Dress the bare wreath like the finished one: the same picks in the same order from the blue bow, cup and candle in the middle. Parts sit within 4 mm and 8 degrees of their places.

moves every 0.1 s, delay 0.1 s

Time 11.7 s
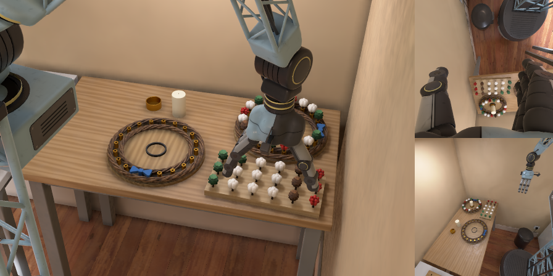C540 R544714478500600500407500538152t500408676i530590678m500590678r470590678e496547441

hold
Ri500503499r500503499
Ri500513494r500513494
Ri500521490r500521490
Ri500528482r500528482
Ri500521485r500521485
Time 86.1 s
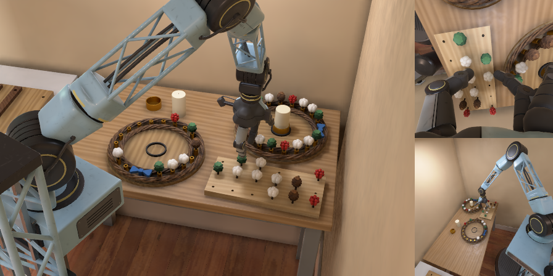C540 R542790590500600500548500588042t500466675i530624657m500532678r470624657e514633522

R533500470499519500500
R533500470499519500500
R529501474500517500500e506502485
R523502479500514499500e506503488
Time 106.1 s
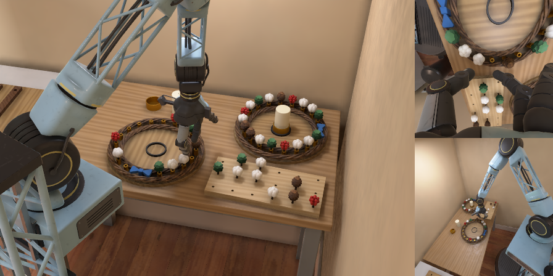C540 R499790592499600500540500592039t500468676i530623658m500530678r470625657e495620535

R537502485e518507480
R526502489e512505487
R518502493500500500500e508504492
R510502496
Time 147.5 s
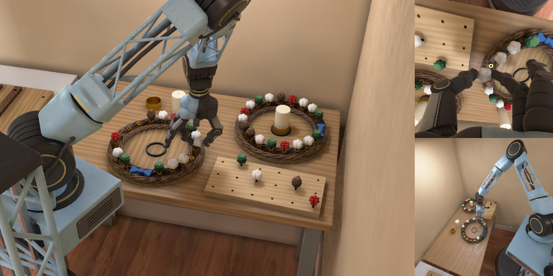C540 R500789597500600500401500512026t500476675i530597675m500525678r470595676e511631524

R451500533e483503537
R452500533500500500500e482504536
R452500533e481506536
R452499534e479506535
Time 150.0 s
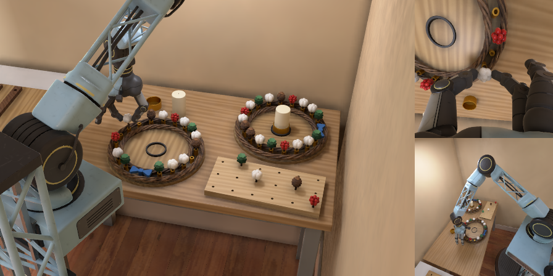C540 R442799637500600500401500512026t500476675i530595676m500525678r470595676e484645571

R500500500
R500501500t500516494m500473489r500499500
R500507500t500506498m500490497r500499500
R500513500t500499500m500500501r500501500
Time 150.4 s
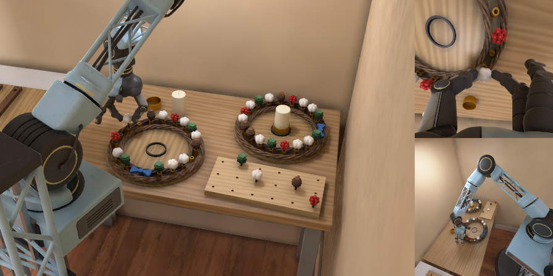C540 R442799637500600500401500512027t500475675i530595676m500525678r470595676e484645571

R500512500m500501500r500501500
R500506500t500499500
Rm500500499
Rt500497500m500502500
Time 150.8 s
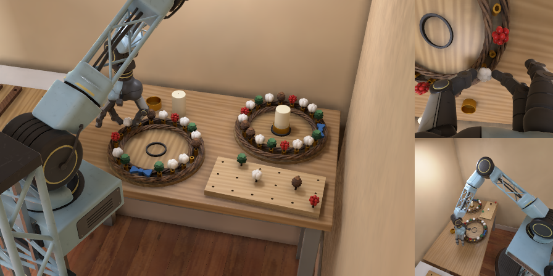C540 R442803638500600500401500512031t500473676i530595676m500528678r470596676e484647573

R500499499t500493500i500510495m500506500r500509495
R501497499t500491500i500517491m500506500r500517491
R503489498t500494500i500517490m500504500r500520488
R507481496t500497500i500516489m500501500r500516489e507488487
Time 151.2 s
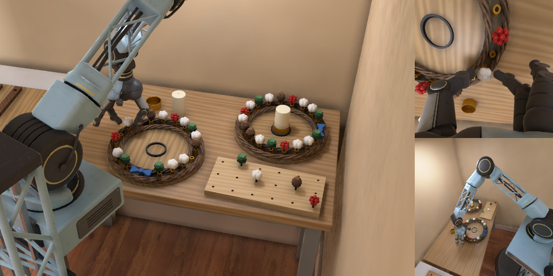C540 R442802637500600500401500512042t500467676i530606671m500533678r470607670e484647573

R516474490i500514489m500499500r500512491e512483479
R525474485i500511492r500509492e516480472
R537480479i500507495r500506495e520482468
R544488474i500504497r500502498e524486466
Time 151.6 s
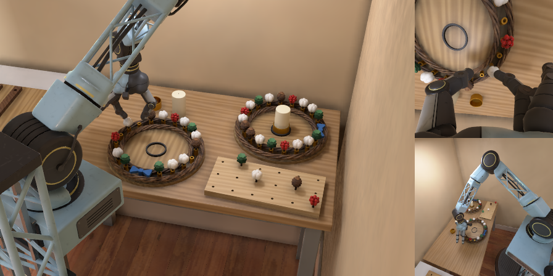C540 R449792633500600500401500512044t500466676i530623659m500532678r470622659e488640565

R548495472i500501499e525490466
R549498471r500505496e524493467
R548500471e523495467
R549500471e522496467
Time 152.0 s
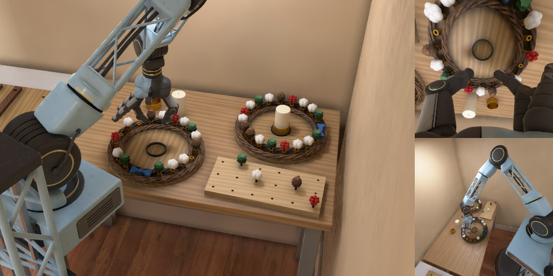C540 R469790621500600500401500512043t500466676i530624657m500532678r470623659e498636551

R549500471r500501499e521497467
R549500472e521498466
R548500472
R549500472
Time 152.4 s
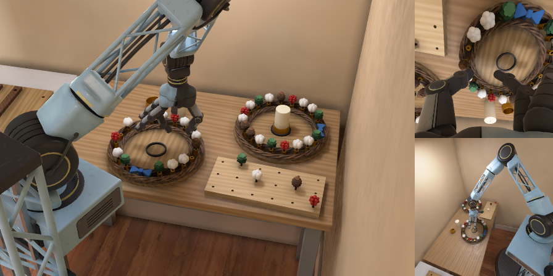C540 R489790610500600500401500512043t500466676i530624657m500532678r470625657e507634537

R549499472
R549500472e518502465
R548500471e517504465
R548500471e516505465
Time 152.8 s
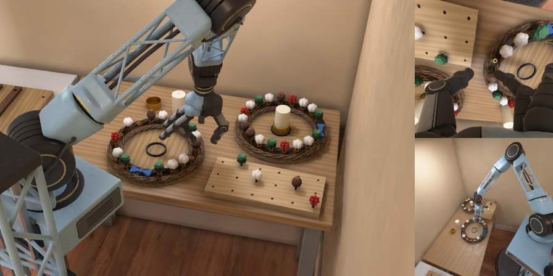C540 R509790598500600500401500512043t500466676i530624657m500532678r470625657e514634523

R548500471
R549500472
R549501472
R547500473
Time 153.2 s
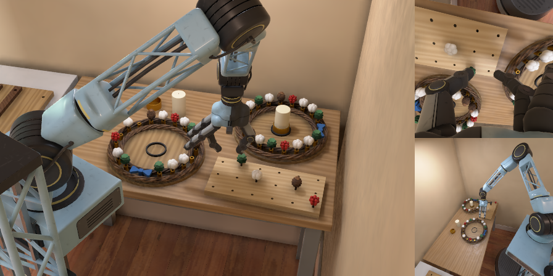C540 R529790587500600500401500512043t500466676i530624657m500532678r470625657e520637509

R541501475e511509473
R533501480
R523503486
R516503491
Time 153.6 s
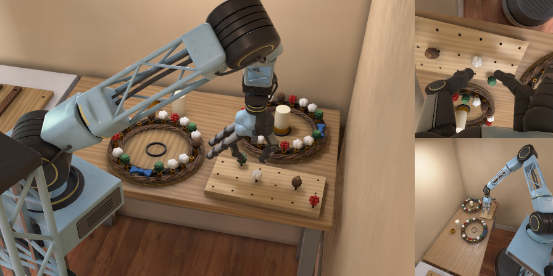C540 R544791577500600500401500512043t500466676i530624657m500532678r470625657e525640498

R510502495
R506501497
R502501499
hold
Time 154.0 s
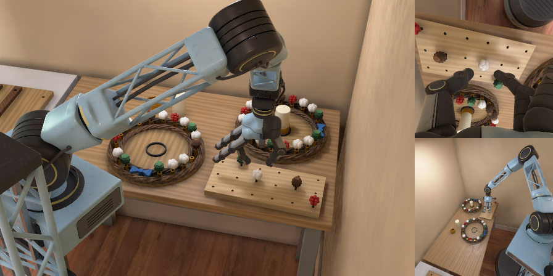C540 R548791575500600500401500512043t500466676i530624657m500532678r470625657e526641496

hold
hold
R499510500
R499521500
R500529500
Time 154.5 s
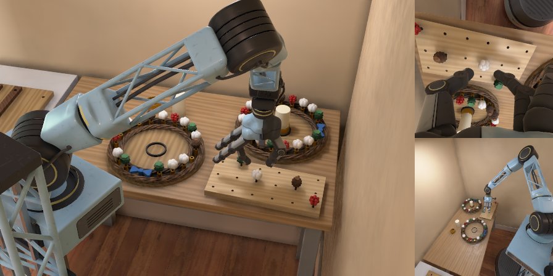C540 R548793575500600500401500512043t500466676i530625657m500532678r470625657e526642496

R500528500
R500520500
R499512500
R500505500e503505498
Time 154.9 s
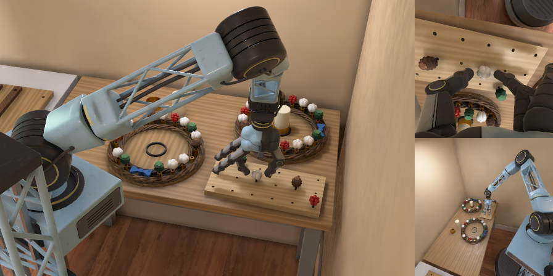C540 R548803575500600500401500512043t500466676i530625657m500532678r470625657e529648500

Re502503497
hold
hold
Rt500501500m500498500
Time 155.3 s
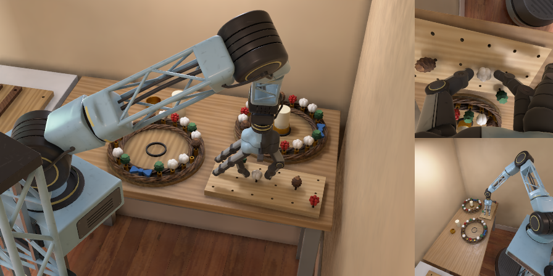C540 R548805575500600500401500512043t500466676i530625657m500532678r470625657e530650500

R500501500t500505500m500495500
hold
Rm500495500
Rt500505500m500495500
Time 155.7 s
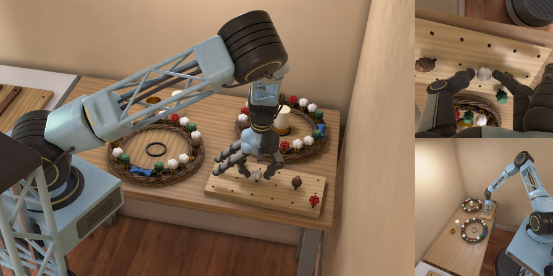C540 R548805575500600500401500512036t500469676i530625657m500528678r470625657e530650500

R500498500t500505500m500495500
R500492500m500495500
R499483500t500503499i500499501m500493498r500499501
R497472500t500511496i500495504m500480493r500495504
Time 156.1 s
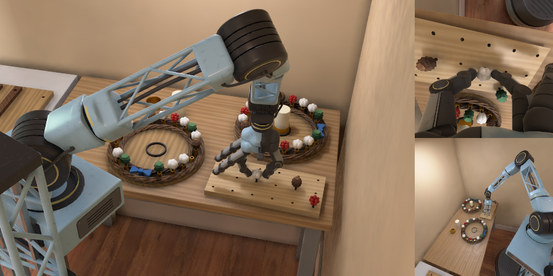C540 R548803575500600500401500512030t500472676i530625657m500526679r470625657e530649500

R492464502t500520492i500493506m500469486r500493506
R479461506t500522491i500493506m500467484r500493506
R466465510t500523491i500492506m500466484r500492506e482471500
R455476513i500492506r500492506
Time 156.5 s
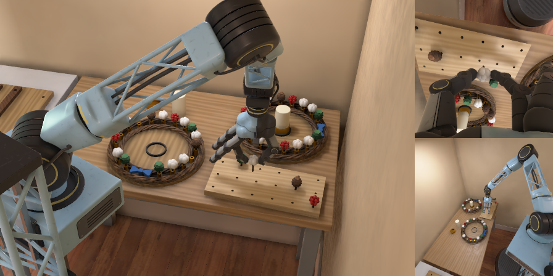C540 R543789577501600500401501512026t500474675i530618663m500523677r470618663e525639498

R450487514t500522492i500492506r500492506
R446495516i500492505r500492505
R445499516i500492505r500492505
R445500516e486490526
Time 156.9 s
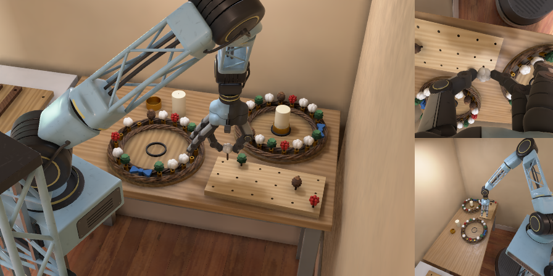C540 R522784583501600500401501512026t500474675i530608670m500523677r470608670e517630504

R446500515i500493504r500493504
R446500515
R446500515
R446500515i500497502r500497501
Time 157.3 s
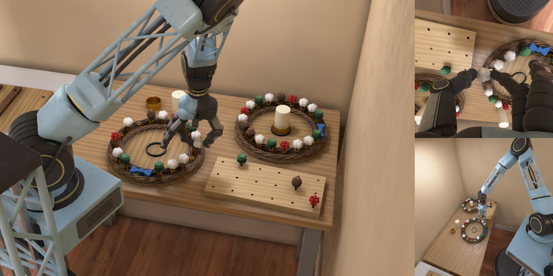C540 R500784589501600500401501512026t500474675i530601674m500523677r470601674e510625516

R446500515e482495529
R445500515r500497501e482497529
R446500516i500500499r500496501e480497530
R446500515e478497531
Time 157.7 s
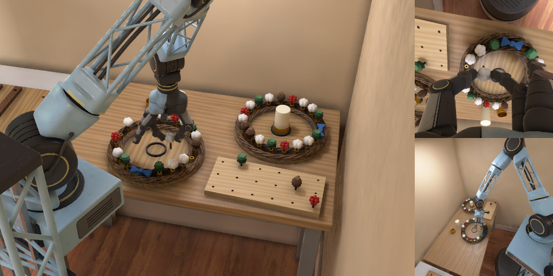C540 R477784595500600500401500512026t500474675i530599675m500523677r470598675e501622528

R446500515
R446500515i500497501r500499501
R446500515
R446504515e476504533
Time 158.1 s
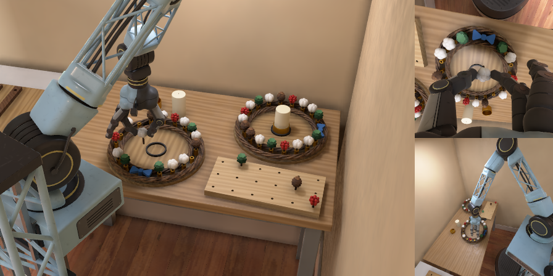C540 R455784601500600500401500512026t500474675i530598675m500523677r470595676e491621542

R449509515e477509534
R459515512e481513533
R470518509
R484518504
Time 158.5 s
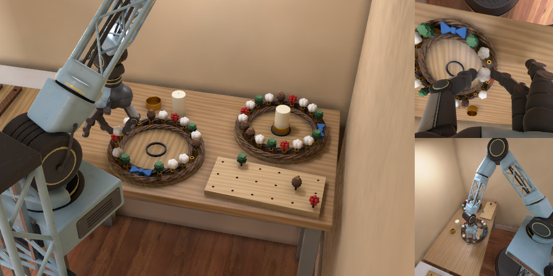C540 R436789607500600500401500512026t500474675i530596676m500523677r470594677e481624555

R494516502
R499510500
R500506500
hold
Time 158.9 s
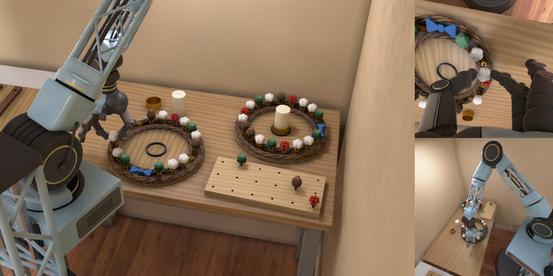C540 R434794607500600500401500512026t500474675i530596676m500523677r470594677e478628562

hold
hold
hold
R500503500
R500507500
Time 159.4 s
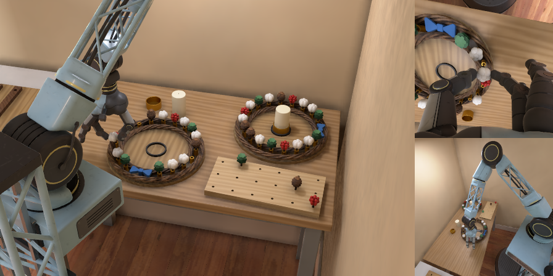C540 R433795608500600500401500512026t500474675i530596676m500523677r470594677e478629563

R500510500
R500510500
R500507499
hold
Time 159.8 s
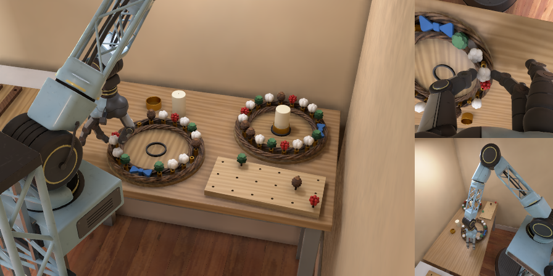C540 R433798608500600500401500512026t500474675i530596676m500523677r470594677e477631565

hold
hold
R500506500t500511497m500482494
R500513500t500500499m500499500
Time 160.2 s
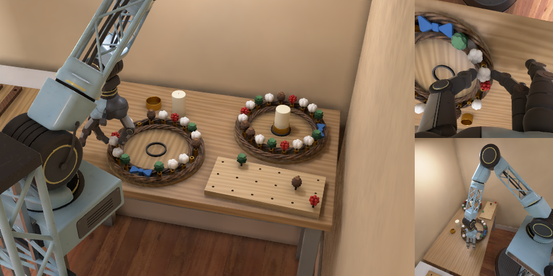C540 R433799608500600500401500512026t500474675i530596676m500523677r470594677e477631566

R500512500t500499500m500501500
R500506500
Rt500499500
Rm500500499
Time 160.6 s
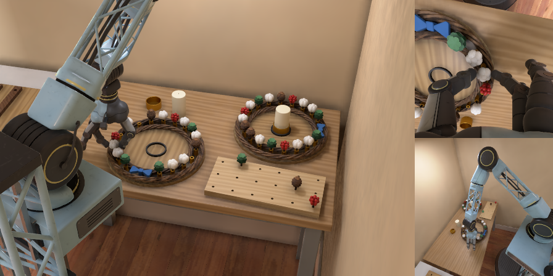C540 R433803608500600500401500512031t500472675i530596676m500526678r470594677e476634568

R500499500t500497500m500502500
R501497500t500497500m500503500
R503489499e506494490
R508480498500501500500t500499500i500511494m500502500r500511494e509488482
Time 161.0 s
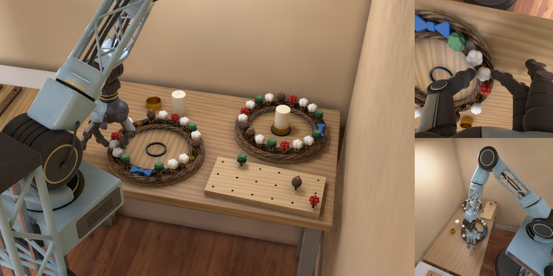C540 R434802608500600500401500512035t500469675i530596676m500527678r470594677e476633568

R518474494500503500500i500519489r500519490e513482473
R530474491500504500500i500520488m500501500r500524485
R542481488500505500500i500518488
R551488486500506500500t500499500i500512491r500510492
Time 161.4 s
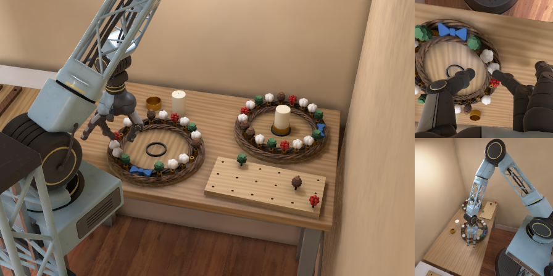C540 R442792605500600500401500516037t500469675i530614665m500529678r470614666e481627558

R555495484500507500500i500508494r500508494
R555499484499507500500r500506495e529499468
R556500484499507500500i500502498e529502468
R556500484500507500500e527502468
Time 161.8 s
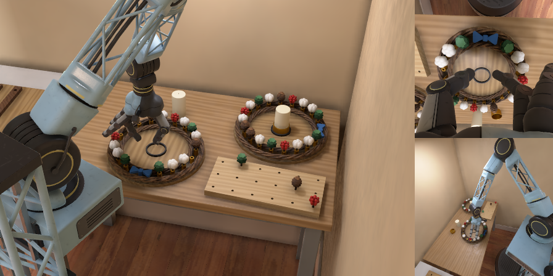C540 R464790599500600500403500525038t500468675i530624658m500529678r470623658e491624544

R556500484500507500500i500502498e524502468
R555500484500506500500e522503469
R555500484500506499500i500504496e521504469
R555500484500507499500e520505470
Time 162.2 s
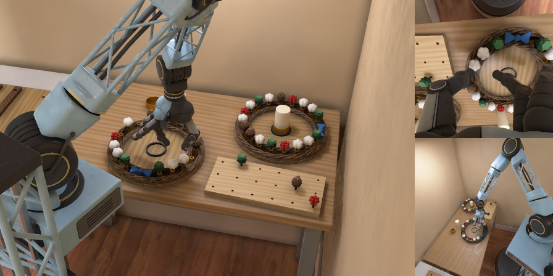C540 R487790592499600500406499534038t500468675i530622659m500529678r470624657e502625531

R556500484500507499500
R556500485500507500500i500504496
R556500485500507500500i500503497
R556500484500507500500
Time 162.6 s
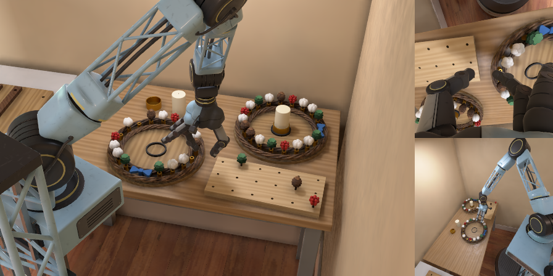C540 R510790586499600500410499543038t500468675i530622660m500529678r470624657e511627518

R556500484500507499500e516511473
R555500484500507499500
R555500484500507499500i500503497
R556500485500506499500
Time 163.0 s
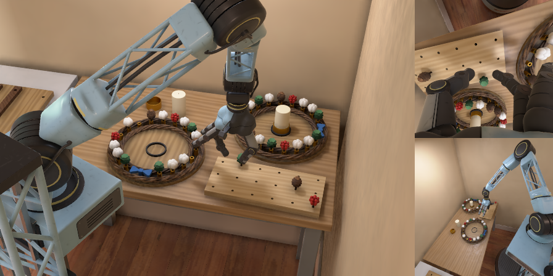C540 R533790579499600500414500552038t500468675i530621660m500529678r470624657e518632507

R555500485500507500500
R555500484500507500500i500503497e515517479
R556500484500507499500e514517481
R554501484500506499500e513518484
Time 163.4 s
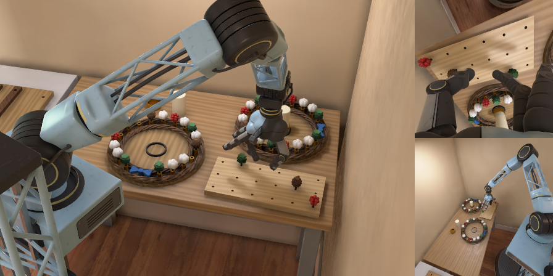C540 R556790573499600500420499560038t500468675i530619662m500529678r470624657e524638498

R547501487500506499500i500503497e511517489
R538501490500505499500
R527502493500503499500i500506494
R519502495500502499500i500507494
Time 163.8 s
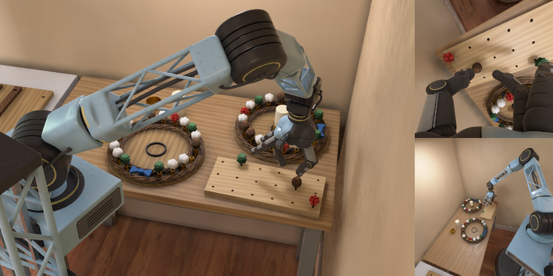C540 R574790568499600500425500566038t500468675i530618663m500529678r470624657e529646493

R510503497
R505502498i500503497
R502501500i500503497
hold
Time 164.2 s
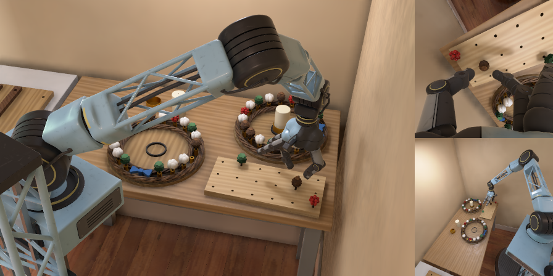C540 R578792567500600500425500567038t500468675i530622660m500529678r470624657e530648492

Ri500503497
R499500500i500505496
hold
hold
R500510500
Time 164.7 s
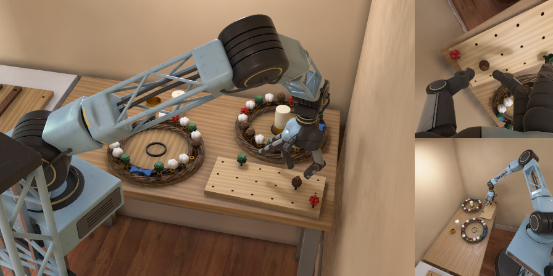C540 R578792567500600500425500567038t500468675i530622660m500529678r470624657e530648492

R500520500
R500527500
R500525500
R499518500
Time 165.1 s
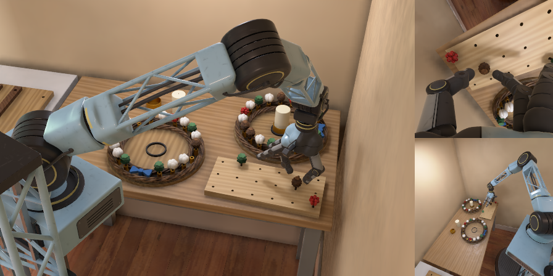C540 R578798567500600500425500567038t500468675i530623658m500529678r470624657e532652494

R499510500
R500504500
hold
R500500500
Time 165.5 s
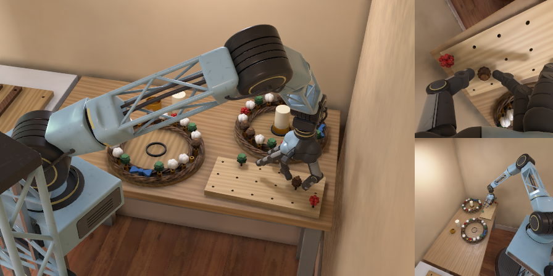C540 R578803567500600500425500567038t500468675i530623658m500529678r470624657e533655495

hold
Rt500501500i500502498m500499500
R500500500t500504500m500496500
R500501500
Rt500504500i500502498m500496500
Rt500504500m500496500
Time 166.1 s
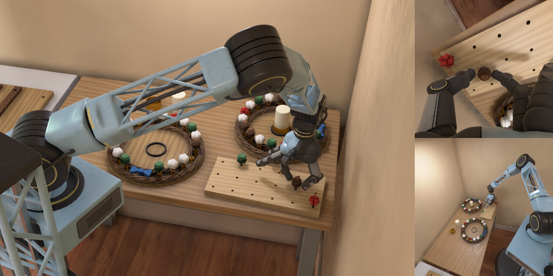C540 R578804567500600500425500567033t500470675i530623659m500527678r470624657e533655495

Rt500504500m500496500
R500498500t500504500m500496500
R500491500t500502500m500495499
R499482501t500510496i500499500m500482493r500495505
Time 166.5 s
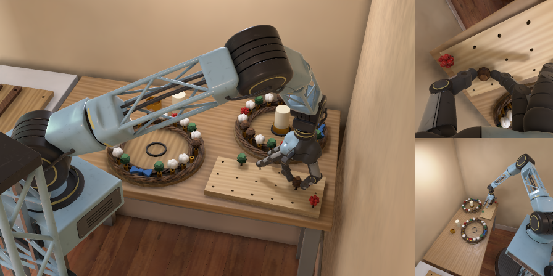C540 R578804567500600500425500567027t500473676i530622659m500524678r470624657e533655495

R497470502t500518493i500496504m500470487r500493506e493483492
R493462504t500521491i500493506m500468484r500493506
R483457510t500522492i500493505m500467485r500492506
R470459517i500493505r500492506
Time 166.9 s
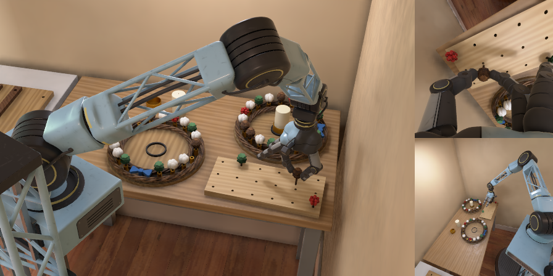C540 R577793568500600500425500567023t500475675i530617663m500521677r470619662e530648493

R458471526i500493505m500468485r500492506
R452485529i500492505r500492505e484479519
R449495531r500492505e487486523
R449498531r500493504e488488525
